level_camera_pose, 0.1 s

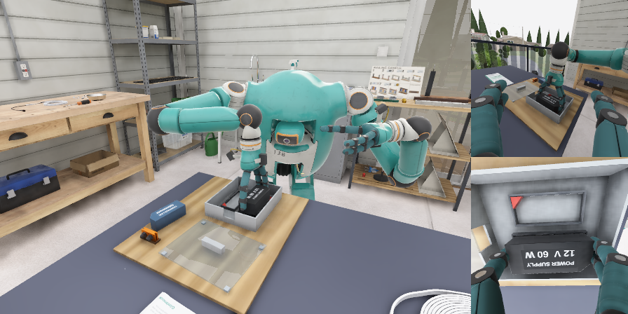R 52 403 698, 7 100 -7, 48 3 87, 118, tips 0 -67 146, 12 68 147, -12 67 147. L 279 224 703, -99 7 -10, -10 -5 99, 126, tips 0 75 145, 12 -74 147, -12 -74 147. Camera 454, 0 37 93, 100 0 0
R513601425507600493548503587118t500500500i500500500m500500500 L570556426401507490490495599126t500500500i500500500m500500500

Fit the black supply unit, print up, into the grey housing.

R513601425504600496548502588103t500540501i500467503m500467503
